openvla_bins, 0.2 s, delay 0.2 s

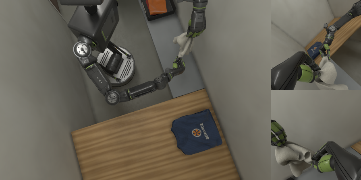R 281 -203 922, 16 -89 44, 99 17 -2, 0, tips 15 38 125, 22 51 126, 8 47 125, -13 47 122, -28 49 109. L 306 -317 821, 1 21 98, -10 -97 21, 0, tips 15 -38 125, 22 -50 126, 7 -50 127, -12 -48 122, -27 -49 109. Base. Camera 1218, 0 -13 -99

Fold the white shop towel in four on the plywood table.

125 132 121 110 125 129 1 128 128 128 128 128 128 128 128 128 128 128 128 128 128 128 128 129 130 130 129 137 0 128 128 128 128 128 128 128 128 128 128 128 128 128 128 128 128 128 128
